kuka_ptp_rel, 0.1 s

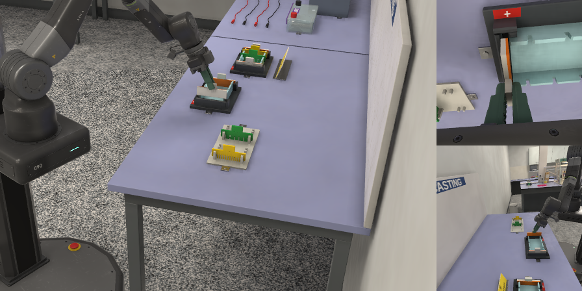R joints -81 50 87 -42 34 90, 281 568 89, 41 19 -89, -42 91 0, 7. Torso joints 515. Base. Camera 1400 -850 945, -52 68 -52, 78 62 4

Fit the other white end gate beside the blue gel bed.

PTP_REL {A1 -0.01, A2 0.25, A3 0.20, A4 -0.45, A5 -0.33, A6 0.56}
GRIP(0.0)
